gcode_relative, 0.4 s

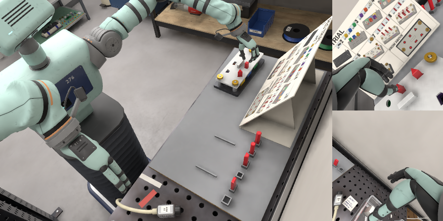R 525 -110 402, 0 0 -100, 100 0 0, 81, tips 13 -10 103, 18 89 104, 3 89 105. L 450 612 120, 2 1 -100, -100 -3 -2, 17, tips 13 -24 105, 18 -54 105, 3 -54 106. Base. Camera 823 -149 866, -51 38 -78, 75 64 -18

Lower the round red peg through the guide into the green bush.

T2 G91 G1 X28.4 Y-55.9 Z22.2 A0.0 B0.0 C0.5 S17.1
